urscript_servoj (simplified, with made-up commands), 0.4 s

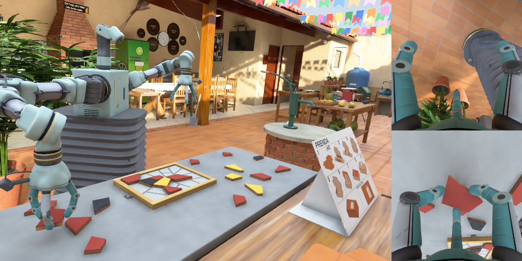R joints 81 110 -92 83 -114 97 15, 175 -721 62, 0 2 -100, -31 95 2, 50, tips 0 -33 146, 30 17 146, -28 16 146. L joints 117 58 -92 118 -112 125 -56, 390 279 253, 0 0 -100, 26 -97 0, 142, tips 0 82 147, 71 -41 147, -71 -41 147. Torso joints 306. Base. Camera 556 -1317 454, -5 97 -23, 100 7 6
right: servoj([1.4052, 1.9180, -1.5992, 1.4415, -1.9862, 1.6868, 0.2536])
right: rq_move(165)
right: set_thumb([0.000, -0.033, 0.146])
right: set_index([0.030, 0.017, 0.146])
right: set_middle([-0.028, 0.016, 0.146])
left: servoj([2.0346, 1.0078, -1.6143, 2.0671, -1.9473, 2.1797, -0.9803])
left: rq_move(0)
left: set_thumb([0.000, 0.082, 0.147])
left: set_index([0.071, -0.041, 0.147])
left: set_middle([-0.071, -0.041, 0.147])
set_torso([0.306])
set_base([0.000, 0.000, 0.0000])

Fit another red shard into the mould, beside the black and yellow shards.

right: servoj([1.3925, 1.8650, -1.5411, 1.8327, -2.0205, 1.7363, 0.3829])
right: rq_move(191)
right: set_thumb([0.000, -0.028, 0.145])
right: set_index([0.023, 0.013, 0.145])
right: set_middle([-0.021, 0.013, 0.144])
left: servoj([2.0338, 1.0074, -1.6135, 2.0681, -1.9470, 2.1788, -0.9785])
set_base([0.000, 0.000, -0.0001])
